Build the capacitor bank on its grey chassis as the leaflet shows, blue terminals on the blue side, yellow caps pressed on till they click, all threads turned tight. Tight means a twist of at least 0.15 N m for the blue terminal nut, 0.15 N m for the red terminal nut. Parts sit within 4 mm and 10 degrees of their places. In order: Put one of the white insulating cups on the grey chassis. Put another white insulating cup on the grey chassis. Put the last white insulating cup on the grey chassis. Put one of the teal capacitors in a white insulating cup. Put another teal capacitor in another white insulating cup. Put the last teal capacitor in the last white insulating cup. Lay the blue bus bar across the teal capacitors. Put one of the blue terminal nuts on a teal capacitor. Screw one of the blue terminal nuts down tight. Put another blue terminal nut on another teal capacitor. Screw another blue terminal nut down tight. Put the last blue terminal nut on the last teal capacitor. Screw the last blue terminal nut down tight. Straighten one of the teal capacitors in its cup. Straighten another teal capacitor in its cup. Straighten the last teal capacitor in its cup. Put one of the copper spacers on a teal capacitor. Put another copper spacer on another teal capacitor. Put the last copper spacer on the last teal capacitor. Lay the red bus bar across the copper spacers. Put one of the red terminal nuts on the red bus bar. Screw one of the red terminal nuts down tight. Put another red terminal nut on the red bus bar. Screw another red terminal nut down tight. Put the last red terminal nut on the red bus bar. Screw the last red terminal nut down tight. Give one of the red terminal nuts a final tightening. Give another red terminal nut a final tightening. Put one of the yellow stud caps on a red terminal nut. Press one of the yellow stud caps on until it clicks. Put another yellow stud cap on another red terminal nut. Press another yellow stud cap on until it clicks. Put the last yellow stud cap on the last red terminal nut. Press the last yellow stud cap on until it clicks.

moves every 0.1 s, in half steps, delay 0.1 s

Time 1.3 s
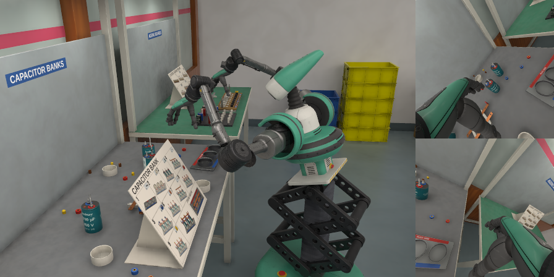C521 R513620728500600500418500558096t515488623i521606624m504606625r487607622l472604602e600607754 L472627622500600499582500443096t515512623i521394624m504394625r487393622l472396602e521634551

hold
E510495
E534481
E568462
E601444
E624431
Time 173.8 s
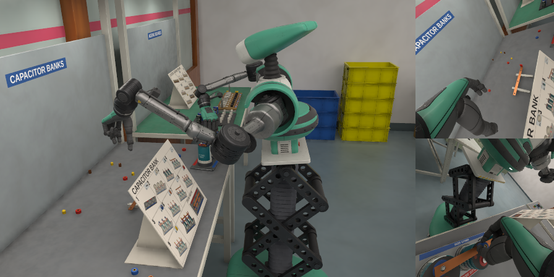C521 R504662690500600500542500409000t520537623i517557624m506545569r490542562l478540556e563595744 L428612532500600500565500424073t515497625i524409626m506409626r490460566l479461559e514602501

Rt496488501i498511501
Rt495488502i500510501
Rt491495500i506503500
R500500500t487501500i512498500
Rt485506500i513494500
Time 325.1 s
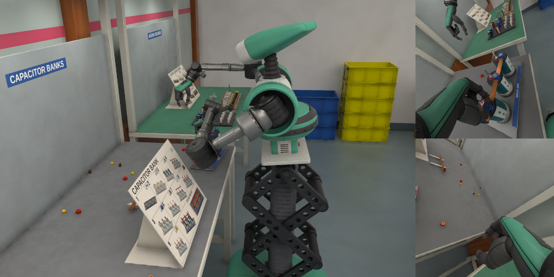C521 R464643759500600500414500448016t515525624i515569625m506544574r490540566l479539559e560592743 L496663667500600500542500409003t506466625i524441626m506455569r490458562l478459556e492635562

Lt496498500i503502500
Lt495501500i504498500
Lt496502500i504497500
Lt501505500i500495500
Lt508507500i493493500
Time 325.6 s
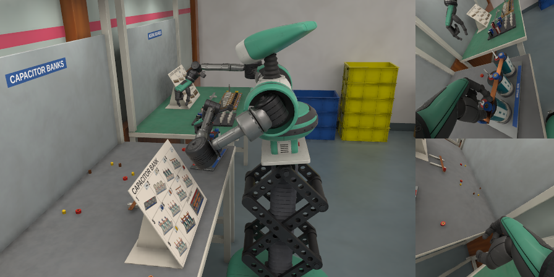C521 R464643759500600500414500448016t515525624i515569625m506544574r490540566l479539559e560592743 L496663667500600500542500409005t501467625i529440626m506455569r490458562l478459556e492635562

Lt513507500i487493500
Lt513506500i488496500
Lt508499499i493502500
Lt504491498i499510498
Lt501485497i502515497
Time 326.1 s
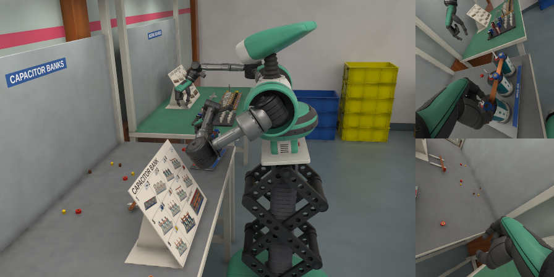C521 R464643759500600500414500448016t515525624i515569625m506544574r490540566l479539559e560592743 L496663667500600500542500409012t516472624i515435626m506455569r490458562l478459556e492635562

Lt497487497i502515496
hold
Lt497487497i502515496
Lt498487497i504515496
Lt498486496i505515495
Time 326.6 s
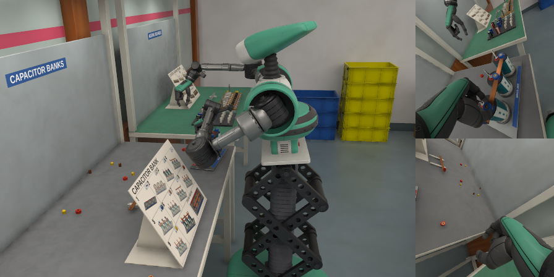C521 R464643759500600500414500448016t515525624i515569625m506544574r490540566l479539559e560592743 L496663667500600500542500409007t513469625i517438626m506455569r490458562l478459556e492635562

Lt497485496i504516495
Lt499484497i503515495
Li501515495
Lt502484498i499515496
Lt497498500i502502500
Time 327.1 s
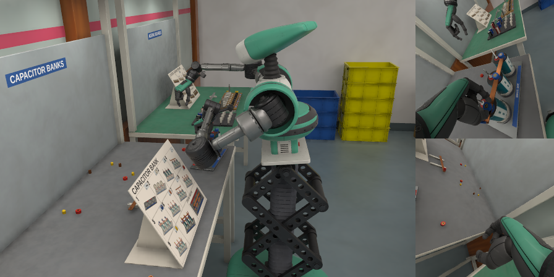C521 R464642759500600500415500448016t515525624i515569625m506544574r490540566l479539559e560592743 L496663666500600500542500409001t505465625i526443626m506455569r490458562l478459556e492635562

Lt496500500i503499500
Lt495502500i504497500
Lt498503500i501496500
Lt505506500i496494500
Lt512507500i489493500
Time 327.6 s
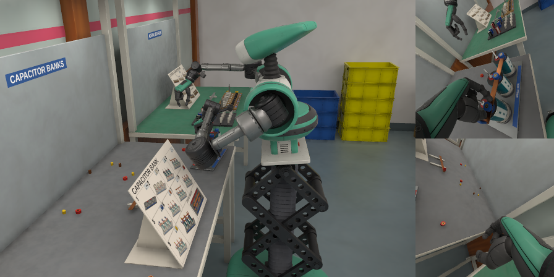C521 R464643759500600500414500448016t515525624i515569625m506544574r490540566l479539559e560592743 L496663667500600500542500409006t502467625i528439626m506455569r490458562l478459556e492635562

Lt514507500i487495500
Lt510502500i491499500
L500500500t505494499i497507499
Lt502487497i501514497
Lt501485496i502516496
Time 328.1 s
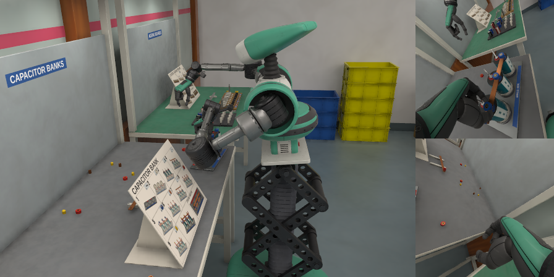C521 R464643759500600500414500448016t515525624i515569625m506544574r490540566l479539559e560592743 L496663667500600500542500409009t516470624i515437626m506455569r490458562l478459556e492635562

Lt497487497
hold
Lt497487496i503514495
Lt498486496i505515495
Lt498485496
Lt498484497i503515496
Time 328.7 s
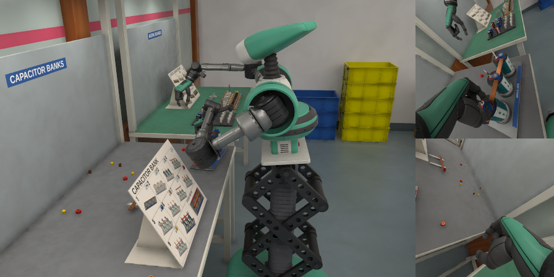C521 R464643759500600500414500448016t515525624i515569625m506544574r490540566l479539559e560592743 L496663667500600500542500409007t511469624i519439626m506455569r490458562l478459556e492635562

Lt500484497i502515495
Lt501484497i501515495
Lt503484497i499515495
Lt497499500i503500500
Lt495502500i504497500
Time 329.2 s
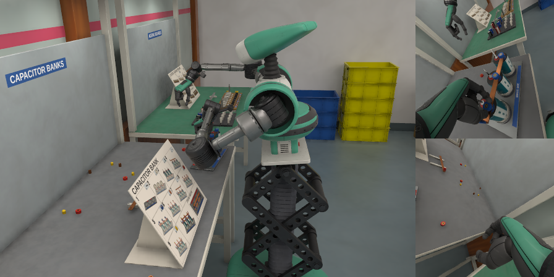C521 R464643759500600500415500448016t515525624i515569625m506544574r490540566l479539559e560592743 L496663667500600500542500409000t504464624i526444625m506455569r490458562l478459556e492635562

Lt496503500i503496500
Lt502505500i498494500
Lt509507500i491493500
Lt514507500i487494500
Lt512504500i489498500
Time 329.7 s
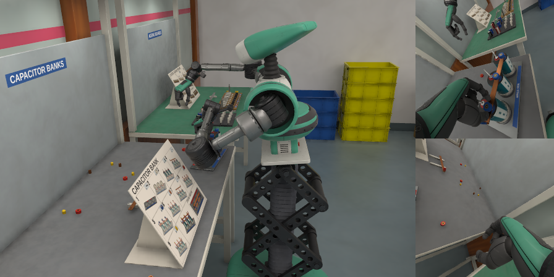C521 R464643759500600500414500448016t515525624i515569625m506544574r490540566l479539559e560592743 L496663667500600500542500409012t509472625i521435626m506455569r490458562l478459556e492635562

Lt508498499i495503500
Lt503490498i500511498
Lt501485497i502515497
Lt497487497i502515496
hold
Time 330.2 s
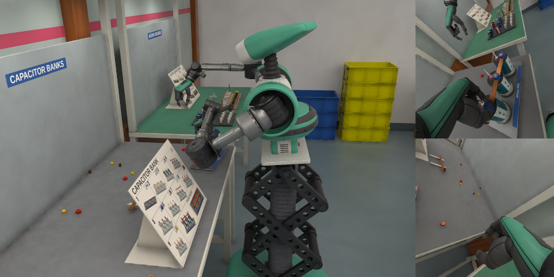C521 R464643759500600500414500448016t515525624i515569625m506544574r490540566l479539559e560592743 L496663667500600500542500409008t516469624i516438626m506455569r490458562l478459556e492635562

Lt497487497i503514496
Lt497487497
Lt497486496i504515495
Lt498485496i504515495
Lt499484497i503515495
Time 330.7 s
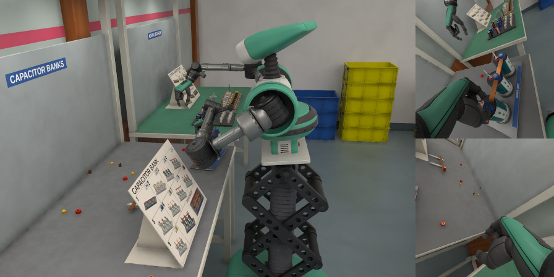C521 R464643759500600500414500448016t515525624i515569625m506544574r490540566l479539559e560592743 L496663667500600500542500409006t510468624i520439626m506455569r490458562l478459556e492635562

Lt501484498i501515496
Lt502484498i499515496
Lt497498500i503501500
Lt496501500i504498500
Lt496502500i504497500
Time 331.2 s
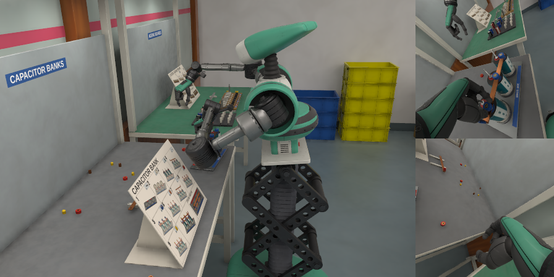C521 R464643759500600500414500448016t515525624i515569625m506544574r490540566l479539559e560592743 L496663667500600500542500409002t502466625i528443626m506455569r490458562l478459556e492635562

Lt499504500i500495500
Lt506506500i494493500
Lt513507500i488493500
Lt514506500i488495500
Lt509501499i492501500
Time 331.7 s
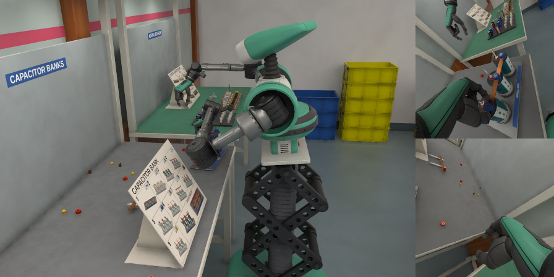C521 R464643759500600500414500448016t515525624i515569625m506544574r490540566l479539559e560592743 L496663667500600500542500409012t510472625i520435626m506455569r490458562l478459556e492635562

Lt504493498i498508499
Lt501486497i501515497
Lt501485497i502515496
Lt497488497i502514496
Lt497488497i503514496
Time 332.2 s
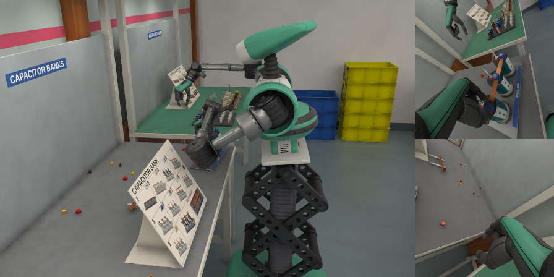C521 R464643759500600500414500448016t515525624i515569625m506544574r490540566l479539559e560592743 L496663667500600500542500409007t516469624i515438626m506455569r490458562l478459556e492635562

Lt496487496i503515495
Lt497486496i504515495
Lt498485497
Lt499484497i503515495
Lt500484497i501515495
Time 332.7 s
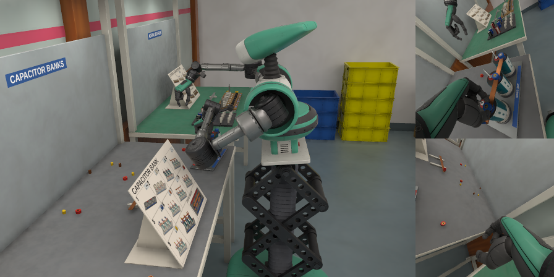C521 R464643759500600500414500448016t515525624i515569625m506544574r490540566l479539559e560592743 L496663667500600500542500409005t509468624i521440626m506455569r490458562l478459556e492635562

Lt501484497i500515495
Li499515496
Lt496499500i504500500
Lt495502500i505497500
Lt497503500i503495500
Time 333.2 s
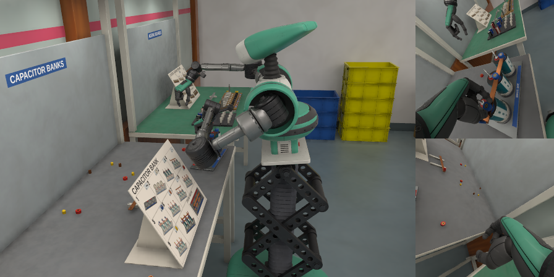C521 R464643759500600500414500448016t515525624i515569625m506544574r490540566l479539559e560592743 L496663667500600500542500409002t501465624i528443626m506455569r490458562l478459556e492635562

Lt503506500i497494500
Lt510508500i490493500
L502500499t514507500i486494500
Lt511503500i490498500
Lt507496499i496505499
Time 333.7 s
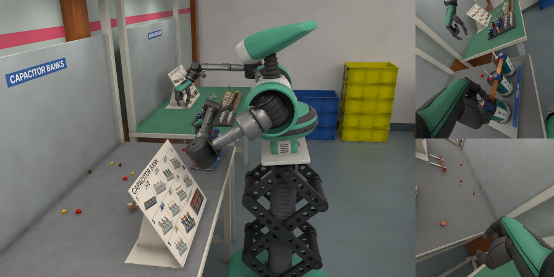C521 R464643759500600500414500448016t515525624i515569625m506544574r490540566l479539559e560592743 L496663667500600500542500409014t512473625i517434626m506455569r490458562l478459556e492635562

Lt503488498i501513498
Lt501485497i502516497
Lt497488497
Lt497488497i502514496
Lt497487496i503515495
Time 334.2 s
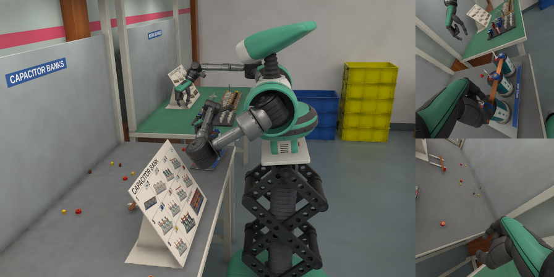C521 R464643759500600500414500448016t515525624i515569625m506544574r490540566l479539559e560592743 L496663667500600500541500409007t515469624i515438626m506455569r490458562l478459556e492635562

Lt497487496i504515495
Lt497486497i504515495
Lt498485497i504515495
Lt499484497i502515495
Lt501484497i501515495
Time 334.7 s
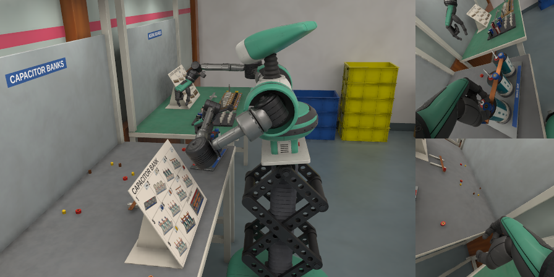C521 R464643759500600500414500448016t515525624i515569625m506544574r490540566l479539559e560592743 L496663667500600500542500409005t508467625i523441626m506455569r490458562l478459556e492635562

Lt502484497i499515495
Lt497498500i503501500
Lt495501500i504497500
Lt496503500
Lt500505500i499495500
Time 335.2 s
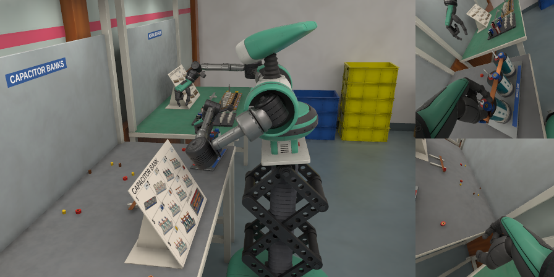C521 R464643759500600500414500448016t515525624i515569625m506544574r490540566l479539559e560592743 L496663667500600500542500409003t500466625i530442625m506455569r490458562l478459556e492635562

Lt508507500i493493501
Lt513507500i487493501
Lt513506500i488496500
Lt508499499i493502499
Lt504491498i499510498
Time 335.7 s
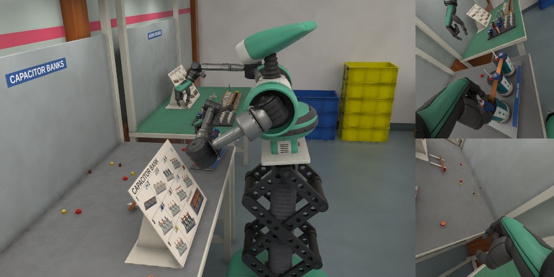C521 R464643759500600500414500448016t515525624i515569625m506544574r490540566l479539559e560592743 L496663667500600500542500409013t516473624i515435626m506455569r490458562l478459556e492635562

Lt501485497i502515497
Lt497487497i502515496
hold
Lt497488497i503514496
Lt498487497i504515496
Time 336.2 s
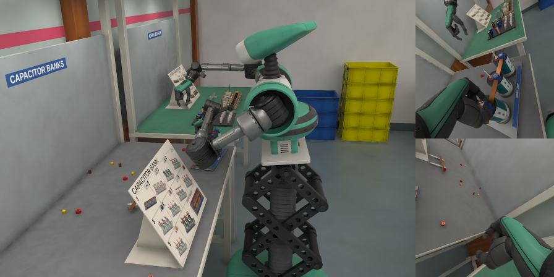C521 R464643759500600500414500448016t515525624i515569625m506544574r490540566l479539559e560592743 L496663667500600500541500409007t514468624i516438626m506455569r490458562l478459556e492635562

Lt497486497i504515495
Lt498485497i503515495
Lt499484497i503515495
Li501515495
Lt502484497i500515495
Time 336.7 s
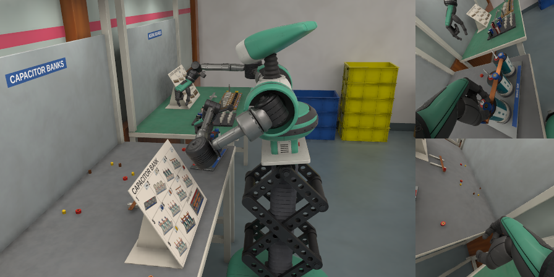C521 R464643759500600500414500448016t515525624i515569625m506544574r490540566l479539559e560592743 L496663667500600500542500409003t507466625i524441626m506455569r490458562l478459556e492635562

Lt497498500i503502500
Lt495500500i504500500
Lt495502500i504497500
Lt498503500i501496500
Lt505506500i496493500
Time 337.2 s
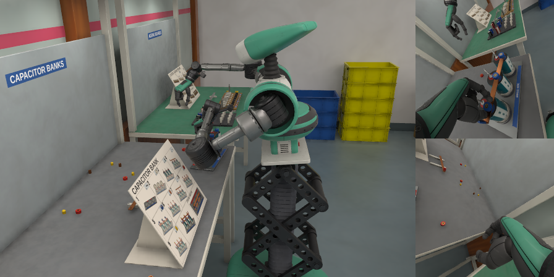C521 R464643759500600500414500448016t515525624i515569625m506544574r490540566l479539559e560592743 L496663667500600500542500409004t500467625i530441626m506455569r490458562l478459556e492635562

Lt512507500i489493500
Lt514507500i487495500
Lt510502499i491500500
Lt505494498i497507499
Lt502487498i501513498
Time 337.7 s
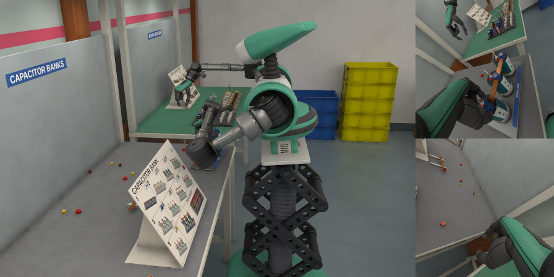C521 R464643759500600500414500448016t515525624i515569625m506544574r490540566l479539559e560592743 L496663667500600500542500409011t516471624i515436626m506455569r490458562l478459556e492635562

Lt501485497i502515496
Lt497488497i502515496
Lt497488497
Lt497487497i503515496
Lt497487496i504515495
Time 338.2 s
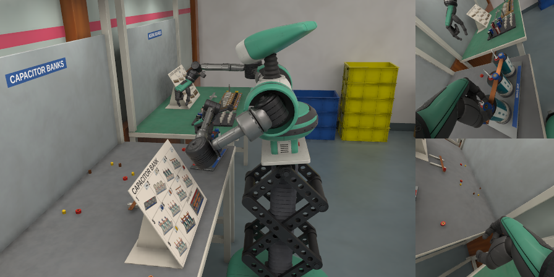C521 R464643759500600500414500448016t515525624i515569625m506544574r490540566l479539559e560592743 L496663667500600500541500409007t514468624i516438626m506455569r490458562l478459556e492635562

Lt497486496i504515495
Lt498485497i503515495
Lt500484497i502515495
Lt501484498i500515496
Li499515496
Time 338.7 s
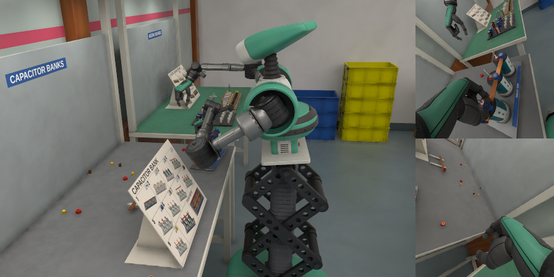C521 R464642759500600500415500448016t515525624i515569625m506544574r490540566l479539559e560592743 L496663666500600500542500409002t506466624i524442626m506455569r490458562l478459556e492635562

Lt496499500i503501500
Lt495502500i505498500
Lt496503500i503496500
Lt502505500i499494500
Lt509507500i491492500
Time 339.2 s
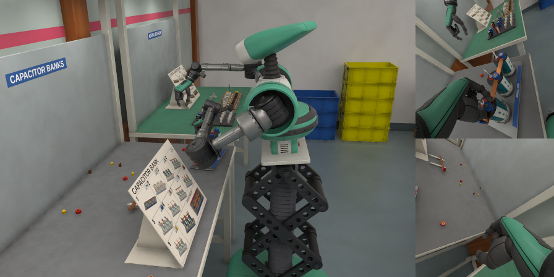C521 R464643759500600500414500448016t515525624i515569625m506544574r490540566l479539559e560592743 L496663667500600500542500409005t501468625i529440626m506455569r490458562l478459556e492635562

Lt514507500i487493500
Lt512504500i489497500
Lt507497499i494504499
Lt503490498i500511498
Lt501485497i502515497
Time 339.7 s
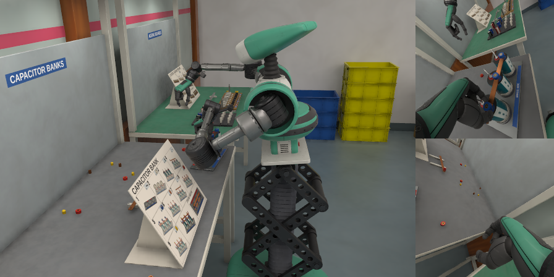C521 R464643759500600500414500448016t515525624i515569625m506544574r490540566l479539559e560592743 L496663667500600500542500409011t516471624i515436626m506455569r490458562l478459556e492635562

Lt498487497i503515496
Lt497488497i502515496
Lt497488496i502515495
Lt497487496i503515495
Lt497486496i504515495
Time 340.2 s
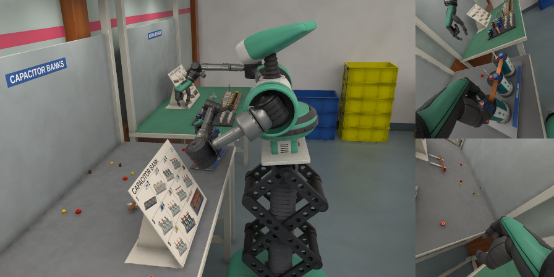C521 R464643759500600500414500448016t515525624i515569625m506544574r490540566l479539559e560592743 L496663667500600500542500409007t514469624i516438626m506455569r490458562l478459556e492635562

Lt497485496i504516495
Lt498484497i503516495
L500500500t499484497
Lt500484497i500515495
Lt502489498i499510497
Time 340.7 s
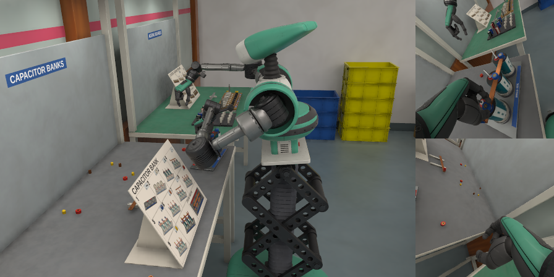C521 R464642759500600500414500448016t515525624i515569625m506544574r490540566l479539559e560592743 L496663667500600500542500409002t508466625i524444625m506455569r490458562l478459556e492635562

Lt498494499i501503499
Lt493501500i505493502
Lt492503500i505492502
Lt496504499i501491501
Lt505507499i494492500
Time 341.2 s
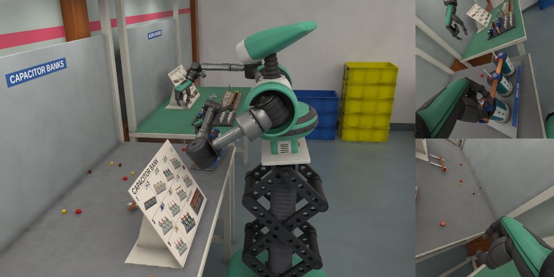C521 R464643759500600500414500448016t515525624i515569625m506544574r490540566l479539559e560592743 L496663667500600500542500409003t501467625i529442626m506455569r490458562l478459556e492635562

Lt512507500i489493500
Lt512506500i489495500
Lt499499500i501500500m500500501
Lt502500500i497499500m500501504r500501503l501501502
Lt503501500r500502504l501501503
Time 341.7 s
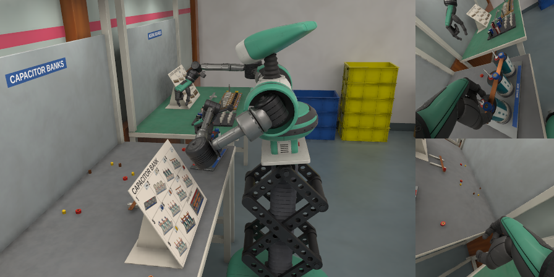C521 R464643759500600500414500448016t515525624i515569625m506544574r490540566l479539559e560592743 L496663667500600500541500409013t510472625i520434626m506455570r490459562l478459556e492635562

Lm500501504l501501503
Lt502502500i498498500
Lt501502500m500500502
Lm500500502r500499500
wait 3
Lm499500500
hold
Lm500499499
hold
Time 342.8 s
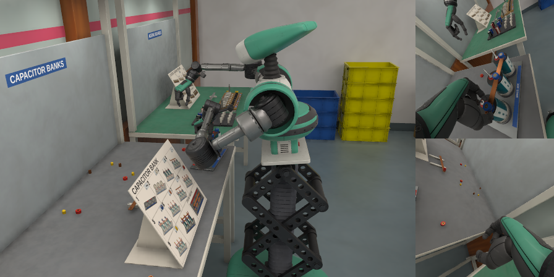C521 R464643759500600500414500448016t515525624i515569625m506544574r490540566l479539559e560592743 L496663667500600500541500409017t515475625i515431626m506456575r490460566l479461559e492635562

hold
L500472500
L499446498
L500434500
L502444499
L502466499
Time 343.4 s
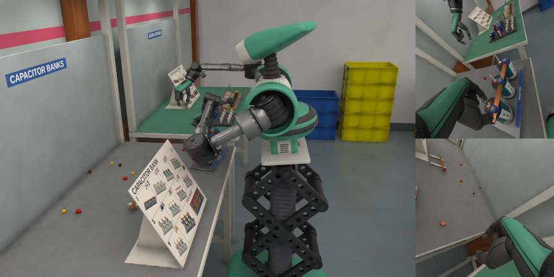C521 R464643759500600500415500448016t515525624i515569625m506544574r490540566l479539559e560592743 L496653667500600500542500409017t515475625i515431626m506456574r490460566l479461559e490632564

hold
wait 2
Lt500501500i500498500m500501501
Lt500509501i501489501m499500510
Lt500521501i501477501m499490531
Lt500530499i504471499m499461546
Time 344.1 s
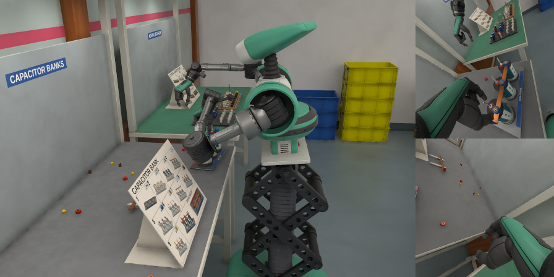C521 R464643759500600500414500448016t515525624i515569625m506544574r490540566l479539559e560592743 L496650667500600500542500409026t515481625i516424627m506457582r490460566l479461559e489630565

Lt500527497i507476497m501441536
Lm501457516
Li504494499m501474502
hold
hold
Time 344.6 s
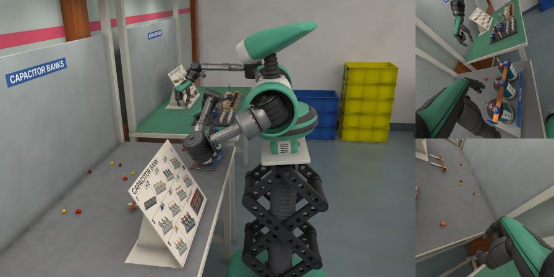C521 R464643759500600500414500448016t515525624i515569625m506544574r490540566l479539559e560592743 L496650667500600500542500409096t515511623i523395624m506400626r490460566l479461559e489630565

hold
L485496492500492500500
L467492483500484500500
L453488475498478501500
L446484470498472501500
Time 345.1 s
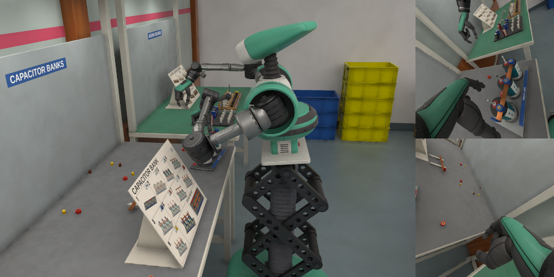C521 R464643759500600500414500448016t515525624i515569625m506544574r490540566l479539559e560592743 L492649664500600500548500412096t515512623i524394624m506394626r490460566l479461559e489630564

L445482468500468500500
L446484470500466500500e493486482
L447486471500468500500
L447486471498472501500
L453494475498478501500
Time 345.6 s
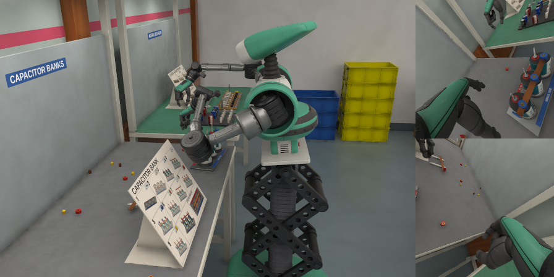C521 R464643759500600500414500448016t515525624i515569625m506544574r490540566l479539559e560592743 L478645657500600500570500429096t515512623i524394624m506394626r490460566l479461559e488627559

L465500480500484500500
L481502490500490500500
hold
hold
hold
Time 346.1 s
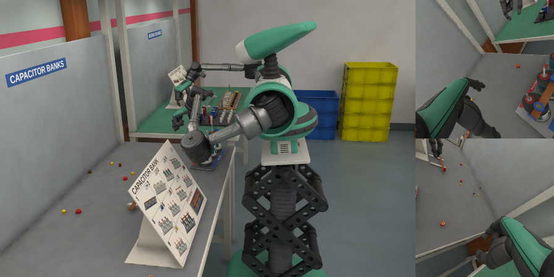C521 R464643759500600500414500448016t515525624i515569625m506544574r490540566l479539559e560592743 L471645653500600500577500436096t515512623i524394624m506394626r490460566l479461559e487626557

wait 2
B499498500
B496493499
B491486499
B486479498
B482473498
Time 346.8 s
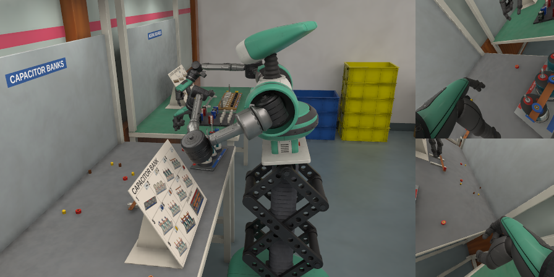C521 R466643761500600501414501448016t515525624i515569625m506544574r490540566l479539559e564592748 L474645656500600500577500436096t515512623i524394624m506394626r490460566l479461559e491626562

L505498503 B478467497
B476463497
B474461497
B474460497
B474460497
